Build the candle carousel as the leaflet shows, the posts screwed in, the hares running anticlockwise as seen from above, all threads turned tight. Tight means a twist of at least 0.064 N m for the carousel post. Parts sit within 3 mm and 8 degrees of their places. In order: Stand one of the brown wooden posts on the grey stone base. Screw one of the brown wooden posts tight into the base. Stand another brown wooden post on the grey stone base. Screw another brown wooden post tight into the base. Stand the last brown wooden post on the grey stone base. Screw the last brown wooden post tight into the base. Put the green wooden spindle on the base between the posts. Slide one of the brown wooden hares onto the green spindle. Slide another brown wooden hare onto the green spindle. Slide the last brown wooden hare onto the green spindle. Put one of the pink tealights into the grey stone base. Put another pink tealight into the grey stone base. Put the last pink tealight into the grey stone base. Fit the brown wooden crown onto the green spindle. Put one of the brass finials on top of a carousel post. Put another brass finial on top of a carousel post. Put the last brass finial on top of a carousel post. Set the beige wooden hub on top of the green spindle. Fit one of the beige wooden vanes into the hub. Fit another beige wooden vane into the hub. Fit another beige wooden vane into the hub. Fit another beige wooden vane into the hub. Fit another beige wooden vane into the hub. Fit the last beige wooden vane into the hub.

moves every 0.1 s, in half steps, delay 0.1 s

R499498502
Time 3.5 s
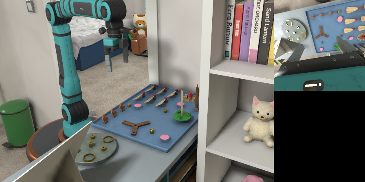C525 R473609545500600500553500585110

R503492504500498500500
R511482506500494500500
R533470510500478500500
R561464518500456500500
R596470527500432500500
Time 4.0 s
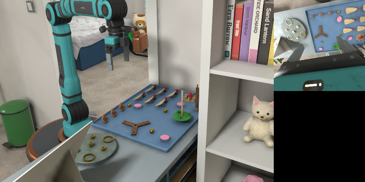C525 R475607545500600500550500587110

R625486533500412500500
R644504539500400500500
R652520541500398500460
R654532542501400498460
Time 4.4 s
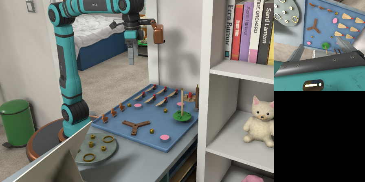C525 R493604550499600500507500600110

R652542541501404498460
R651548540501404498500
R651554540501406498500
R649558539501406498460
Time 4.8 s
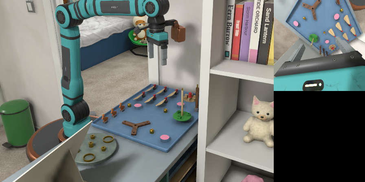C525 R519610556499600499452500588093

R646566540501406498468
R640574539500406500500
R633582535500408500500
R615588530500418500500
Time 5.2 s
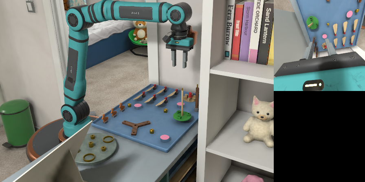C525 R543621562500600499414500551040

R594592524501432498500
R562582519501454498500
R535562511501474498500
R515536506
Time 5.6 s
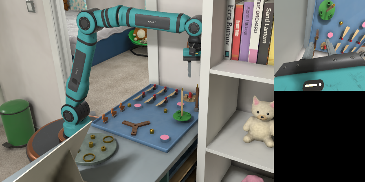C525 R560636567500600499401500511040

R504516502
hold
hold
hold
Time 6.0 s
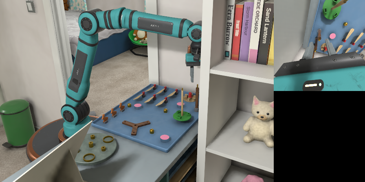C525 R562641567500600500400500506040

hold
hold
R497496501
R496494500
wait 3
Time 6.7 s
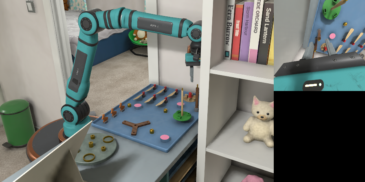C525 R562640567500600500400500506040

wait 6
R500504500500500500495
R500514500
R500530500
R500542500
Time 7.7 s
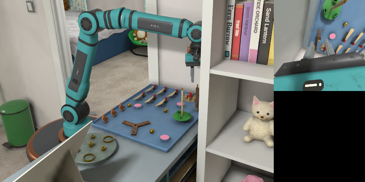C525 R562641567500600500400500506035

R500552500
R500556500
R497556501
R497548501
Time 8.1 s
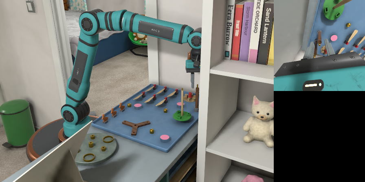C525 R562649567500600500400500506035

R497534501
R498522499
hold
hold
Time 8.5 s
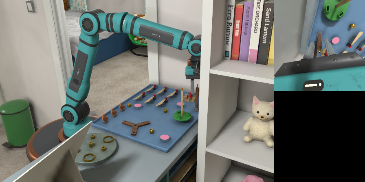C525 R562656567500600500400500506035

hold
R499498502500500500465
hold
hold
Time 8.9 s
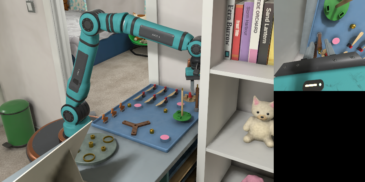C525 R562657567500600500400500506025

hold
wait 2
R498488499
R497478501
R496458500
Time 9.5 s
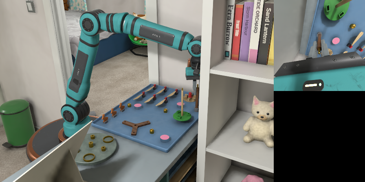C525 R562657567500600500400500506014

R489442499
R469428495500498500500
R443422488
R406426481500496500500
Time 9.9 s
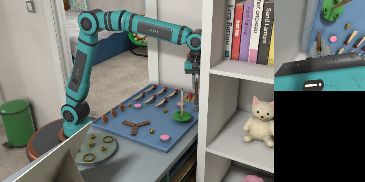C525 R560648567500600500400500506014

R375436471500494500500
R352448464500492500500
R343458459500492500500
R341468451499492502500
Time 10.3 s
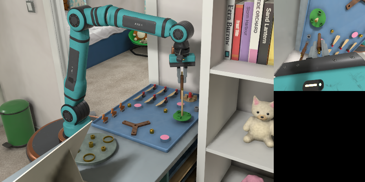C525 R540638562501600500400501502014

R342474445499494502500
R343480437499494502500
R344482431499494502500
R348486424499492502500
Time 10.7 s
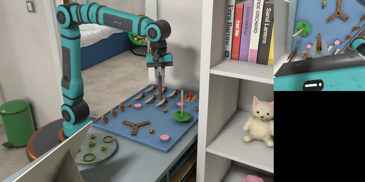C525 R514634553501600500400501498014

R352488416499492502500
R356492408499492502500
R364496398499492502500
R371498388499492502500
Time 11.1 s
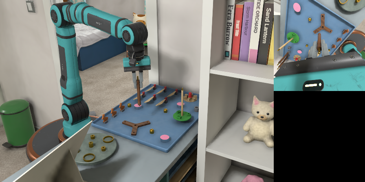C525 R490632538501600500400501493014

R379502381499492502500
R387508374499492502500
R397514368498490504500
R409526363498490504500
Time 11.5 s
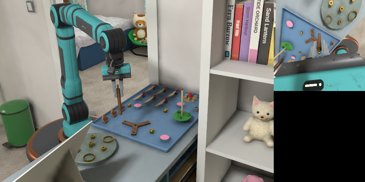C525 R471633519501600501401501488014

R420536364499490502500
R436552381499492502500
R452562405
R472558441
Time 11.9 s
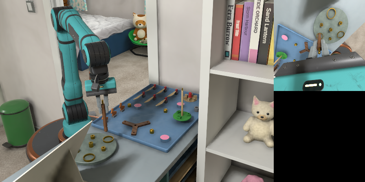C525 R458639497500600501402501483014

R485544468
R496524487
R499510497
hold
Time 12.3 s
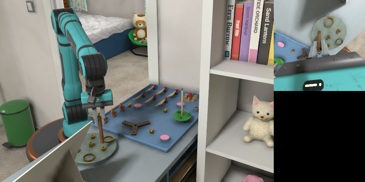C525 R456647491500600500402500482014

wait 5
R500496504
hold
hold
hold
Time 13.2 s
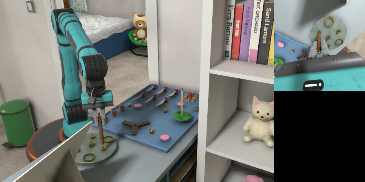C525 R456647491500600500402500482014

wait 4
R501500503
R501504503
R501512503498498499500
R501516503
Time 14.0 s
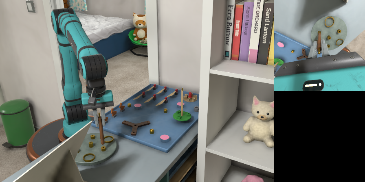C525 R456647492500600500402500482014

R499516502
R499514502
R499510502
R501506503
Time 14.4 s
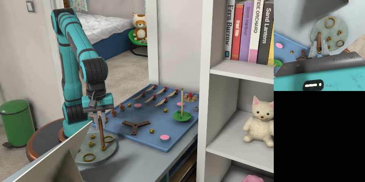C525 R456651491500600500402500481014

R501502503
hold
hold
R501500503500546500500
R501500503500590500500
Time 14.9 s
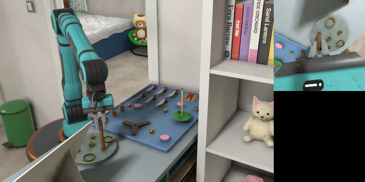C525 R456651491500600500402500481014

R501500503500626500500
R501500503500636500500
R501500503498640499500
R501500503498640499500
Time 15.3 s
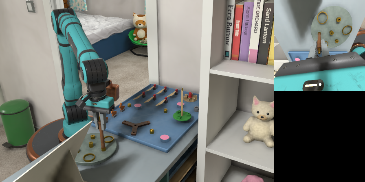C525 R456651491500600500412500547014

R501500503498640499500
R501500503498640499500
R501500503498640499500
R501500503498640499500
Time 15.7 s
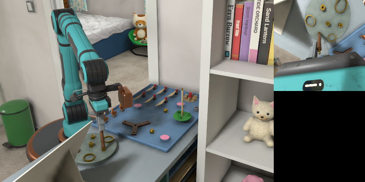C525 R456651491500600500473500596014

R499500502498640499500
R499500502498640499500
R499500502500640500500
R501500503500640500500
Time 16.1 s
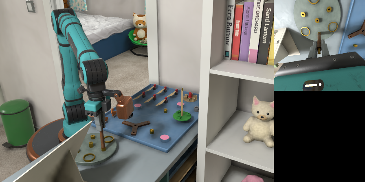C525 R456651491500600500550500586014

R500500504500640500500
R500500504500642500500
R500500504500642500500
R500500504500640500500
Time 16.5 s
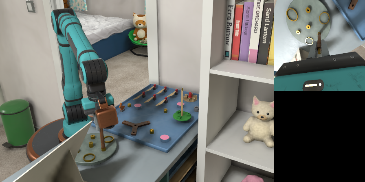C525 R456651491500600500597500524014

R500500504500640500500
R500500504500640500500
R500500504500640500500
R500500504500640500500
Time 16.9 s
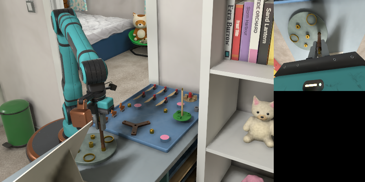C525 R456651491500600500585500447014

R500500504500640500500
R500500504500640500500
R500500504500640500500
R501500503500640500500
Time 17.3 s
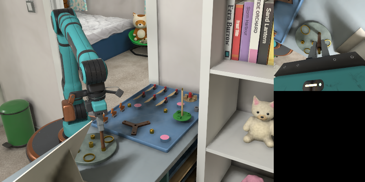C525 R456651491500600500521500402014

R501498503500640500500
R501496503500640500500
R501494503500640500500
R501494503500614500500
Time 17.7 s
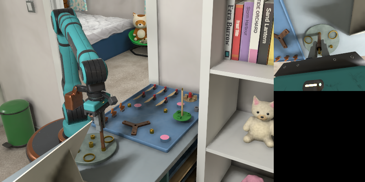C525 R456651491500600500444500417014

R501494503500570500500
hold
hold
hold
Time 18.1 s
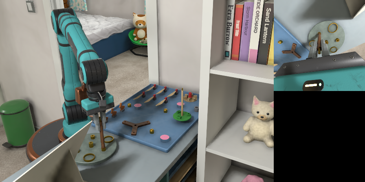C525 R456652491500600500416500445014

hold
R501494503500502500510
R501494503500502500509
hold
hold
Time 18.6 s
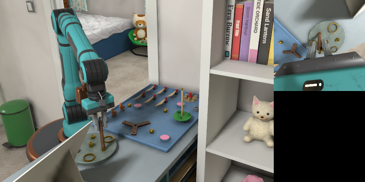C525 R456651491500600500416500446023

R498498504500488500500
R498498504500448500500
R498498504500404500500
R499498502500372500500
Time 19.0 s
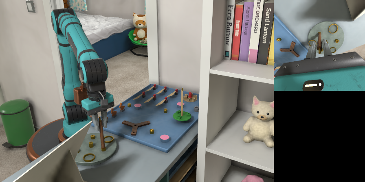C525 R456651492500600500424500434023

R499498502500358500500
R501498503500356500500
R501496503500354500500
R501496503500354500500
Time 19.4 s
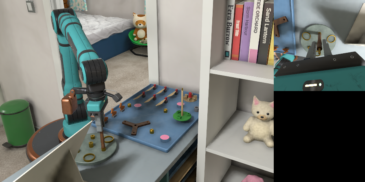C525 R456651491500600500494500400023

R498498504498354499500
R498498504498356499500
R498498504498356499500
R499496502500356500500
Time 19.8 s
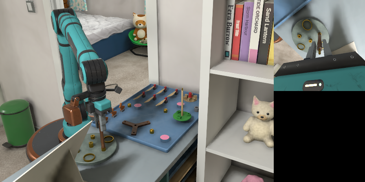C525 R456651492500600500563500422023

R499498502500354500500
R499498502500354500500
R499498502498354499500
R499498502498356499500
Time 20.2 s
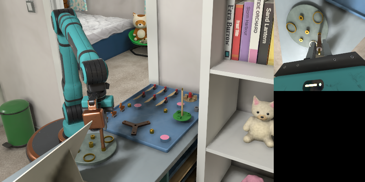C525 R456652491500600501600500505023

R498498504498356499500
R498498504500356500500
R501496503500354500500
R501496503500354500500
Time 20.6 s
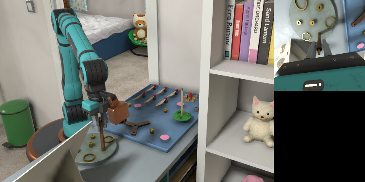C525 R456652492500600500563501577023

R501496503500354500500
R499498502500356500500
R499498502502356501500
R499498502502356501500
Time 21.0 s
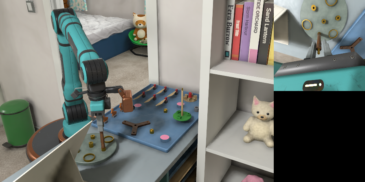C525 R456652492500600499485501599023

R499498502502364501500
R499498502500406500500
R499498502500450500500
hold
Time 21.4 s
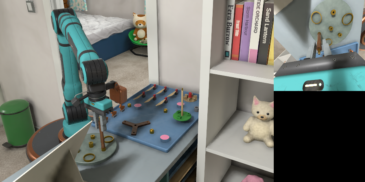C525 R456652491500600500425500566023

hold
hold
R500496504500500500477
hold
hold
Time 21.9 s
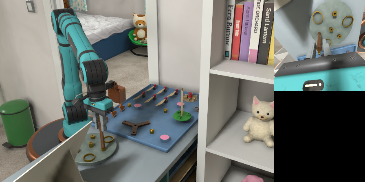C525 R456652491500600500422500563023

hold
hold
R499496502500530500500
R499496502500576500500
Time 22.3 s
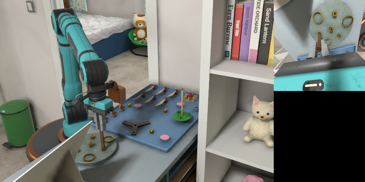C525 R456652491500600500422500563014

R499496502500616500500
R498496504500636500500
R498496504498642499500
R498496504498644499500
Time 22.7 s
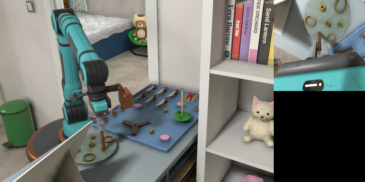C525 R456652491500600500475500597014

R498498504500646500500
R498498504500646500500
R498498504500646500500
R498498504500646500500
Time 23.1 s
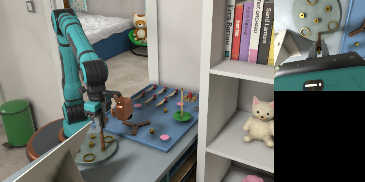C525 R456652491500600500546500589014

R500498504500644500500
R500498504500644500500
R500498504500644500500
R500498504500646500500
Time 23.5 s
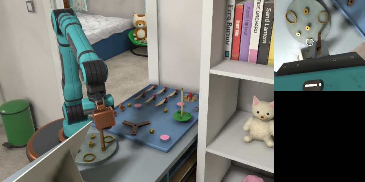C525 R456652491500600500597500525014

R500498504500646500500
R500498504500646500500
R500498504500644500500
R500498504500644500500
